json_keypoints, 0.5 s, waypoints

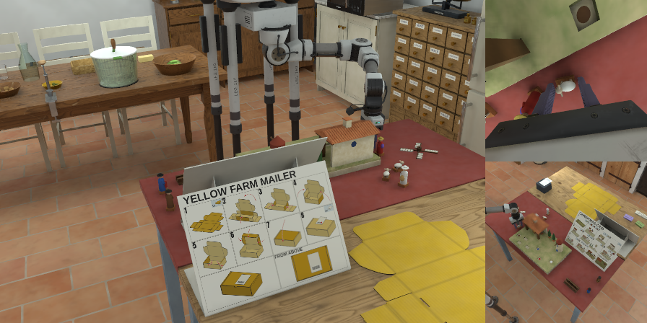R 687 173 24, -1 0 -100, -96 27 1, 44. Base. Camera 2069 -923 847, -82 33 -46, 40 92 -5
{"arm": {"points": [688.0, 173.0, 144.5, 718.3, 164.5, 24.3, 656.2, 181.6, 24.7]}, "base": [0.0, 0.0, 0.000]}

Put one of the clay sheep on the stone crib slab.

{"arm": {"points": [687.9, 173.0, 151.9, 708.4, 167.3, 31.8, 666.0, 178.9, 32.0]}, "base": [0.2, -0.1, 0.000]}
